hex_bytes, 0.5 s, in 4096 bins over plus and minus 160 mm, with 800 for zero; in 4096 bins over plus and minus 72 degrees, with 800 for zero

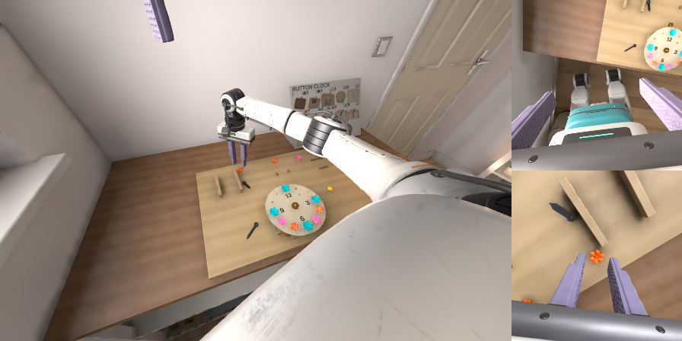R -70 474 536, 0 100 0, -92 0 39, 35. L -139 12 152, 0 100 0, 80 0 60, 128. Base. Camera 542, 0 70 72, 100 0 0

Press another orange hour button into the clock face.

7EC80498380080080EBA8800800800800800800000800800800
